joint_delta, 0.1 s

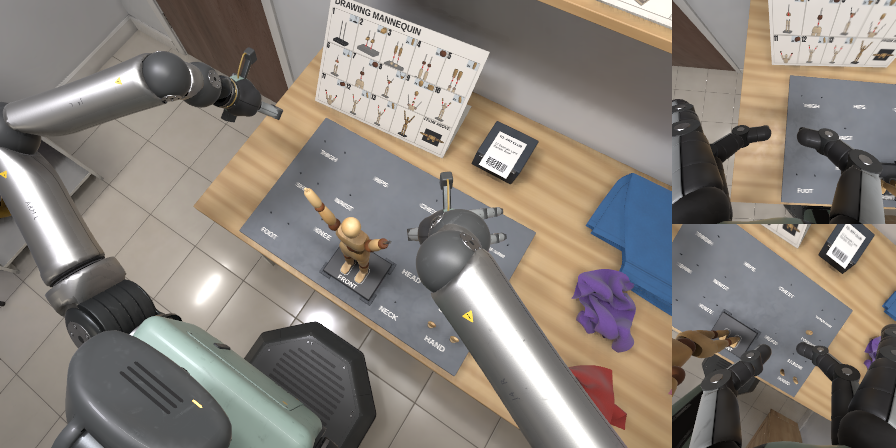R joints 142 38 -115 117 -67 22 -137, 523 -140 316, 33 14 -93, 60 -80 10, 29, tips 0 -24 145, 23 102 129, 0 22 147, -23 103 129. L joints 137 59 -123 111 -69 2 -130, 597 342 263, 50 0 -87, 0 -100 0, 26, tips 0 23 129, 23 -100 132, 0 -21 131, -23 -103 129. Torso joints 648. Base. Camera 256 -161 1049, 22 25 -94, 55 -83 -9

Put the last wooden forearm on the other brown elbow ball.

R456534466517527440491501t500500500i500500500m500500500r500499500 L500500500500500500500501t500500500i500496496m500500500r500500500 B500500500
